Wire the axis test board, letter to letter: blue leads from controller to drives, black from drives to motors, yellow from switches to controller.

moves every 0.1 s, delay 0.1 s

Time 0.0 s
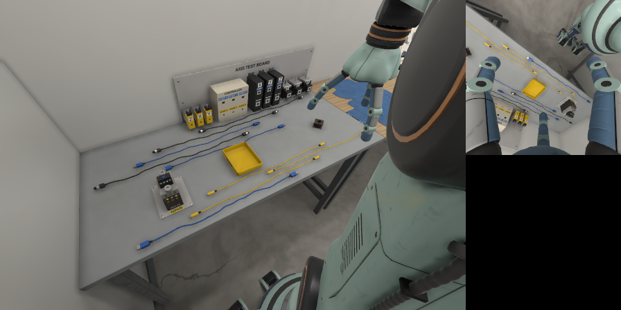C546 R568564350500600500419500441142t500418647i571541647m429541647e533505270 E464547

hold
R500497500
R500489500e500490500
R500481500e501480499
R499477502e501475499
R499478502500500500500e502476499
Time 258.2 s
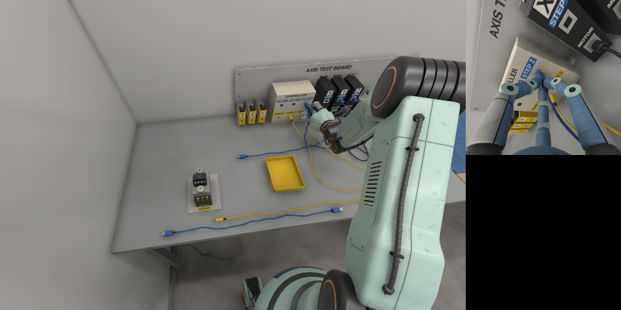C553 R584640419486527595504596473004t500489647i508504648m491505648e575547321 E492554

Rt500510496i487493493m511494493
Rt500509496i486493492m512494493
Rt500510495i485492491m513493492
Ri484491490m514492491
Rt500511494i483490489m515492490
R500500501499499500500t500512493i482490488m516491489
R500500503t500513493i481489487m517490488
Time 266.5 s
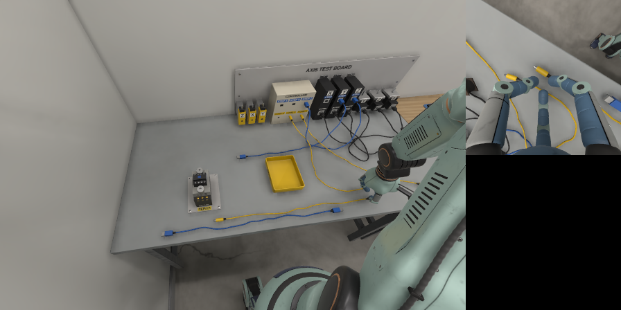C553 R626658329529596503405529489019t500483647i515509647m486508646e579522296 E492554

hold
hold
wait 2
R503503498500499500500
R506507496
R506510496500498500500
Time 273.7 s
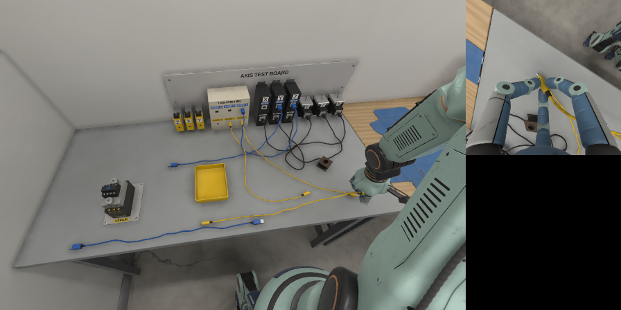C553 R612652325529596504405529487010t500486645i511506646m489506646e570515289 E492554

B500478500
B500481500
B500485500
B500488500
B500492500
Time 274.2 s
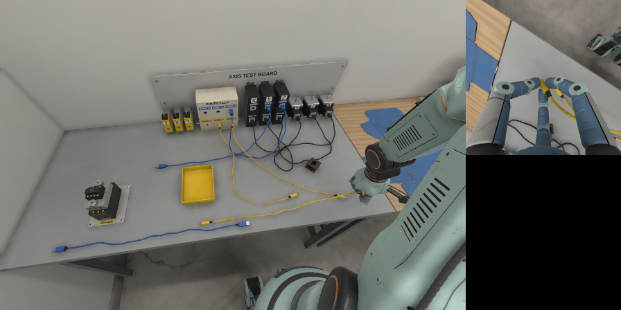C553 R612652325529596504405529487010t500486645i511506646m489506646e570515289 E492554

B500495500
hold
hold
hold
R493489503t500502500i486497493m515496492
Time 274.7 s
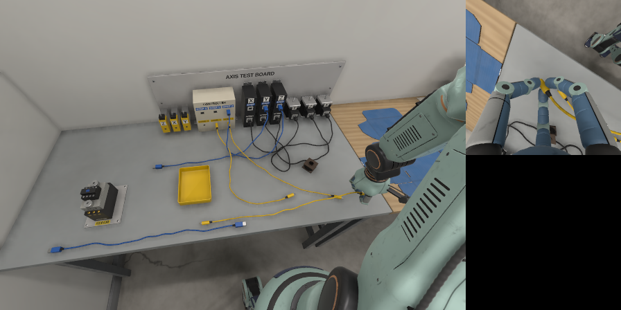C553 R612652325529596504405529487010t500486645i511506646m489506646e569515289 E492554

R485478506t500507497i481494489m520494488
R477467509500499499500m520493488
R473459512500498499500
R469453514500496499500i481494489m521493488
R467451514500494498500t500505498
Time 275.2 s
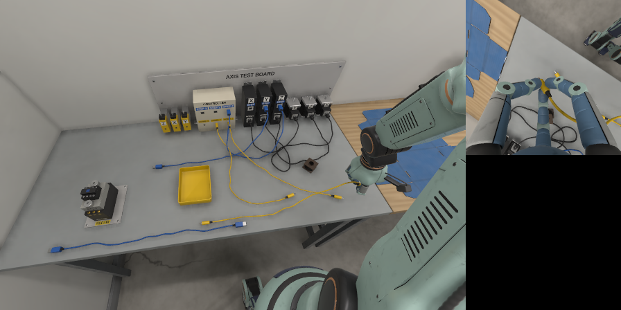C553 R601635330530595505406531485008t500488644i510506645m490506646e557507275 E492554

R467451514501491497500i480494488m520494488
R466450514501489496500m519494489
R466449514501487495500
R467451514502486494500i480495489
R466451515503485494500
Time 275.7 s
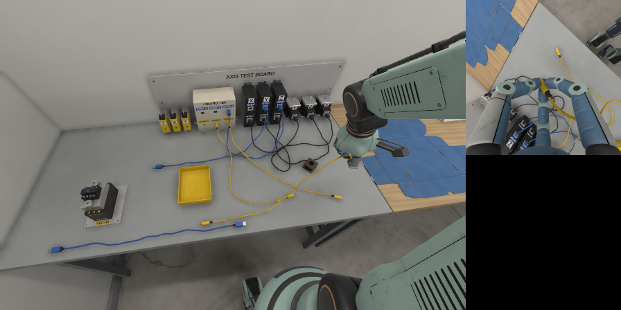C553 R583608337536592514414539468008t500488645i510506645m490506646e550503254 E492554

R464453516503484494500
R461458517503483494500
R457462518504483494500
R453469520505483494500
R449475522505483494500m520495488
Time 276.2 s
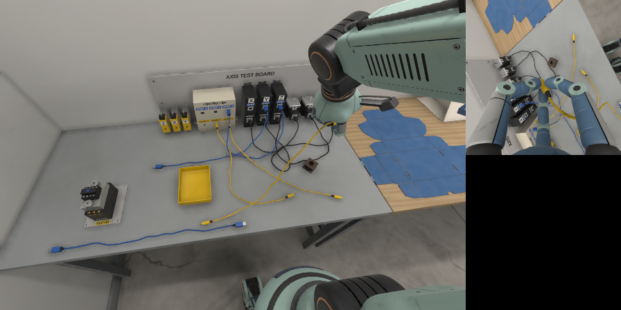C553 R561584347540586532433551446008t500488645i510506645m490506646e552502246 E492554

R447485523506483495500t500504498
R445495524506483496500
R446506523506483496500
R446515522507483496500
R448525521507483497500
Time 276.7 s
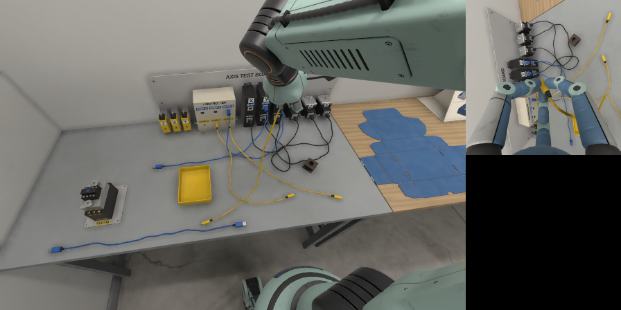C553 R531580360535577553458564435008t500488645i510506645m490506646e549503257 E492554

R452534520507482498500
R458541518507482498500
R462546516507483498500
R466550514507483499500
R469552513507483499500i480496488
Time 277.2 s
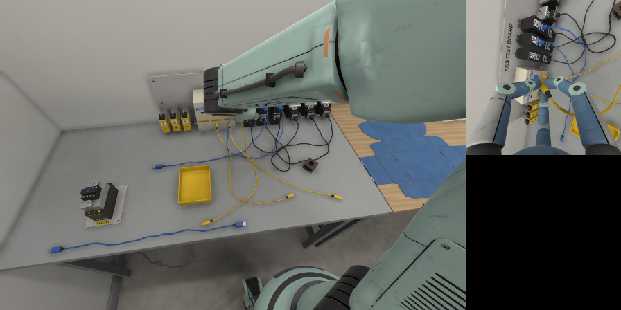C553 R506600371520567572483574435008t500488645i510506645m490506646e536508272 E492554

R470552512507484500500
R470553512506484500500
R471553512505486500500i481496489
R471554513505487501500
R471553515505489501500
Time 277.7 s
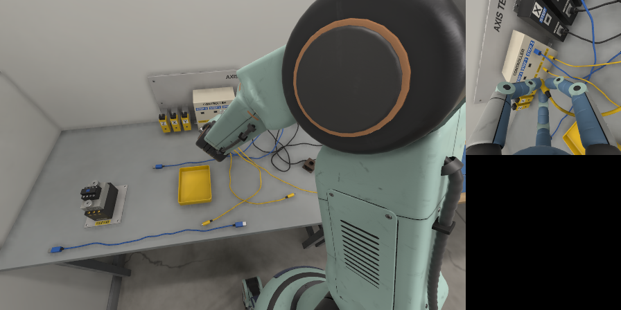C553 R488627379499557582502582443008t500488645i510506645m490506646e520521292 E492554

R471553518504492501500t500503499i480496489
R472549522502494501500
R476545526501496501500
R482536529
R489525529500499500500
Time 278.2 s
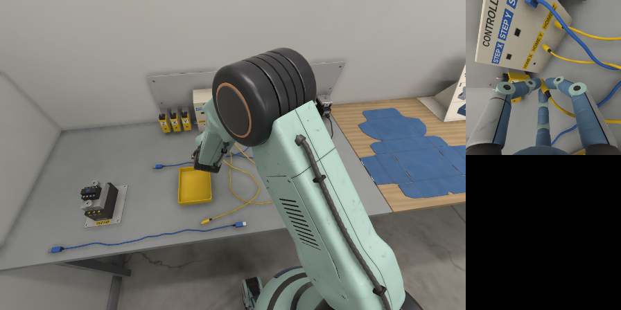C553 R472652391488553584508585448008t500488645i510506645m490506646e506544308 E492554

R495515525
R499509520
R501504511
Ri480497489
hold
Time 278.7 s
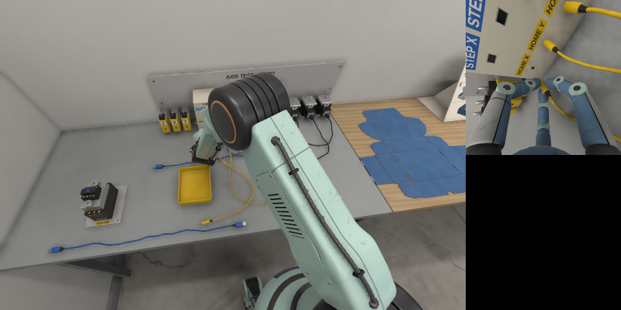C553 R469658401487553584508585448008t500488645i510506645m490506646e505550313 E492554

Rm521495488
hold
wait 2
R499500505502501500500
R499501510503501501500
R499501512503501501500
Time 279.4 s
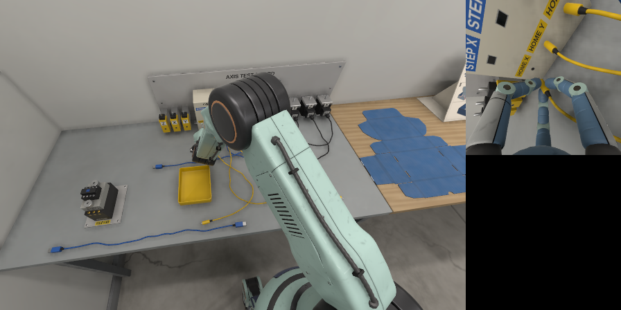C553 R469658402488551585508586449008t500488645i510506645m490506646e505552314 E492554

R499500512503501500500
R499500509
R499500506501500500500
R499499504
R499500503
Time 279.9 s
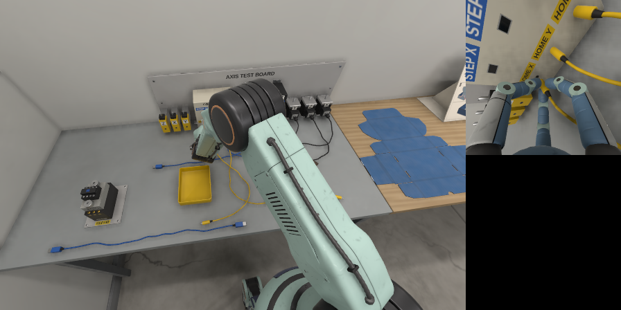C553 R469658407488548587507588452008t500488645i510506645m490506646e505555315 E492554

R499500503
R500500503
R500500504
R499500504m521495488
R499500504
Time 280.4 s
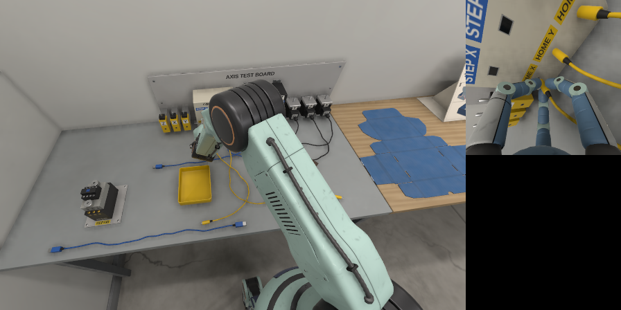C553 R468658409488548587507588452008t500488645i510507645m490506646e505555316 E492554

hold
hold
Rt500505497i475492484m526491482
Rt500514492i467487474m534486472
R500500504t500515492i466486472m535485470
R500501505t500514492m535485470
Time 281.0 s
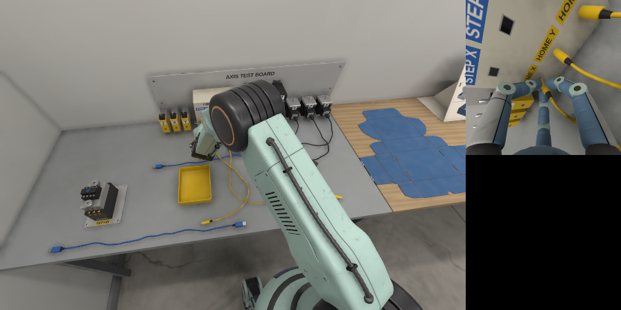C553 R468658409488548587507588452007t500490644i510507645m490507645e505556316 E492554

R499501506i466486473m533486473
R499501507i467487475
R499501507t500512493
R499500508i467487474
R499500509
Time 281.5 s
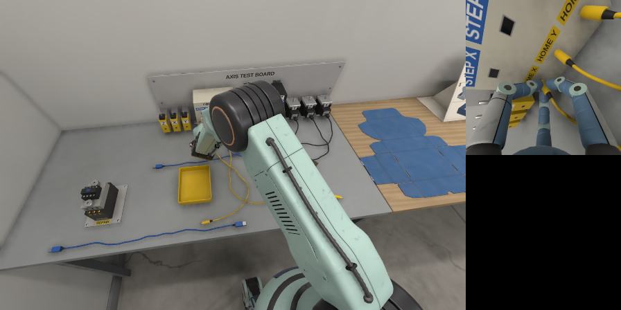C553 R468658410488548587507588452006t500491643i510507645m491507645e505556316 E492554

R499500510
hold
Rt500517489i471481476m529481475
hold
hold
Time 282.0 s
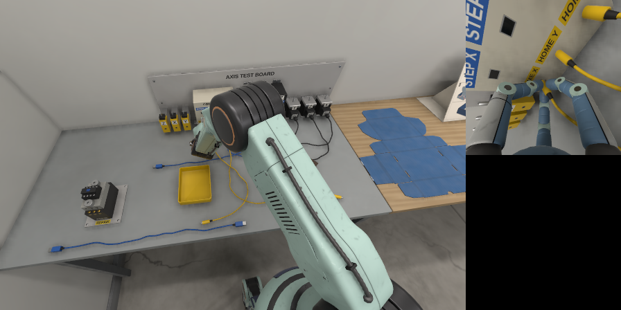C553 R468658411488549587507587452006t500492642i510507645m490507645e505556317 E492554

R499500507t500509495i484490490m516490490
R500501505t500500501i499500500m501500500
R500501503t500498500i501501500m499501500
R500501501t500496500i502502500m498502500
R501501499
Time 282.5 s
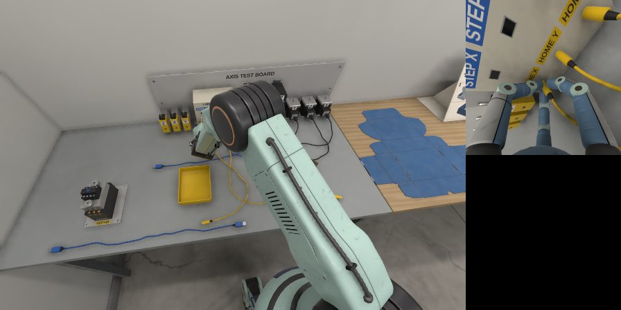C553 R468658410488548587507588452010t500491642i512509646m488509646e505556316 E492554

R501501497
hold
Ri502500500m498501500
Rt500498501
Rt500497502i503500500m497500500
Rt500495503i503500501m497500501
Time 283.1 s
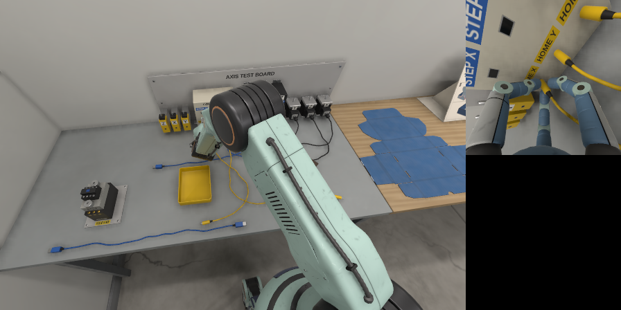C553 R468658409488548587507588452017t500485644i515509645m485510646e505556316 E492554

Rt500496503
R500500499t500496502
R501501496500499500500
R502502492500498501500t500504500i497498500m504497500
R503502491500498501500t500504500
R503502491500498500500t500505500i496498500m504497500
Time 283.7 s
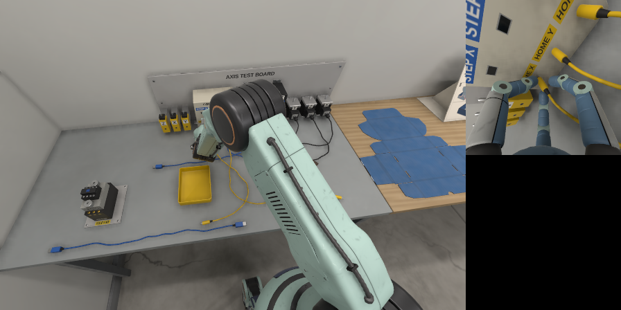C553 R469659407486548587507588453018t500483646i515509646m485509647e505555315 E492554

Rt500499500i496498500m504497500
R500501498i496498500m504497500
Ri496498500m505497500
R500500500i496498500m505497500
R500499501497501500500i496497500m505497500
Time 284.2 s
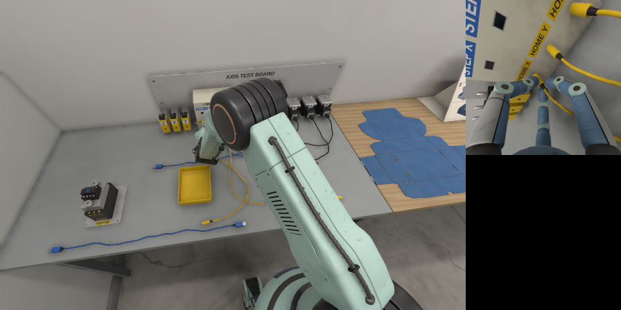C553 R469659405485548586508588453010t500483647i510506646m491505647e505554315 E492554

R499497501495502500500i496497500m500500499
R499498502497502500500t500501499i499499499m503498498
R499500504t500510496i488493492m514492491
R499500505t500518491i479488484m524486483
R499500506t500522487i473484477m529483476
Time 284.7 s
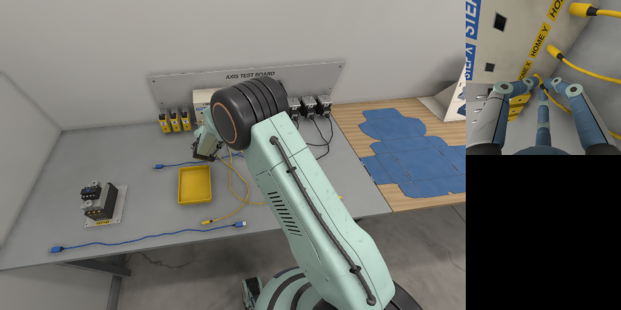C553 R469658406487552584507585449005t500485646i507505646m493505647e506553315 E492554

R500500507t500521488
R500501508
R499501509
R499501510
R499501512
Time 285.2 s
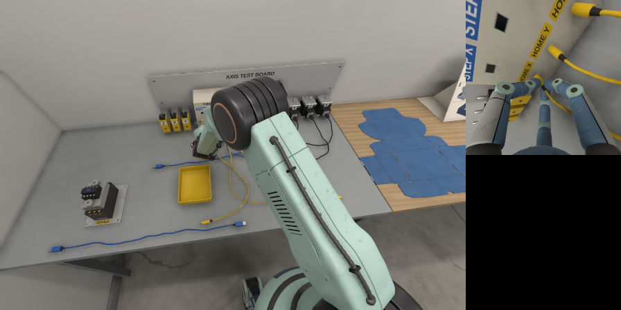C553 R469658407487552584507585448004t500488644i506507646m495507646e506554316 E492554

R499501513
hold
hold
hold
R500501507t500517490i477483480m525482478
R500501505t500509495i487489489m514488488
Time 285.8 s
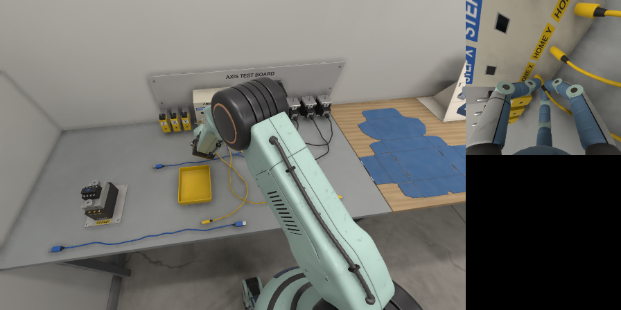C553 R468658408487552584507585448004t500488644i506506646m495507646e506554316 E492554

R501501503t500498500i503499498m496498497
R501501501t500492502i511504501m488503500
R501501499t500492503i513504502m487504501
R501501498t500493503i512504502m488504502
R501499496t500497501i505502501m495502501
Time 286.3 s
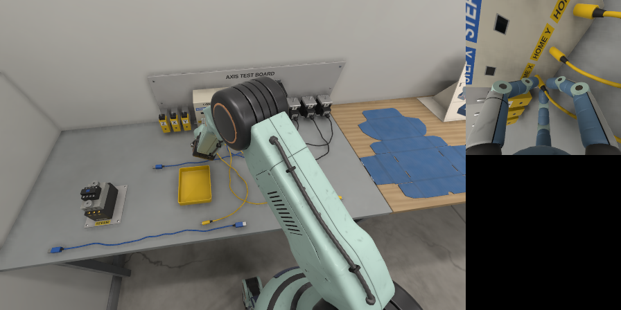C553 R469659407487552585507586449022t500480647i516509646m484509646e506554315 E492554

R501497494t500500499i500501500m499501500
R501492489t500501499m501500500
R501486482499499499500
R496482474496495495500
R490483470492489492500
